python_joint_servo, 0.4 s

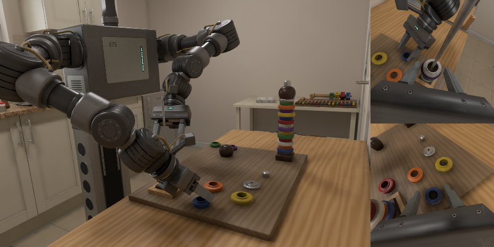R joints 81 43 -113 82 -20 20 -115, 614 -208 57, 21 69 -70, 95 -30 0, 60. L joints 96 -3 -115 102 -26 -26 -60, 483 -182 156, 31 -65 -70, -91 -42 0, 60. Torso joints 730. Camera 989 -715 379, -61 76 -22, 78 62 -5
right.servo_j([1.416, 0.743, -1.976, 1.437, -0.346, 0.357, -2.016])
right.gripper.move(0.060)
left.servo_j([1.681, -0.055, -2.009, 1.773, -0.446, -0.450, -1.048])
left.gripper.move(0.060)
torso.move(0.730)

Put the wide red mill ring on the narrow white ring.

right.servo_j([1.414, 0.743, -1.976, 1.433, -0.345, 0.360, -2.017])
left.servo_j([1.577, 0.088, -2.098, 1.868, -0.321, -0.547, -1.208])
left.gripper.move(0.070)
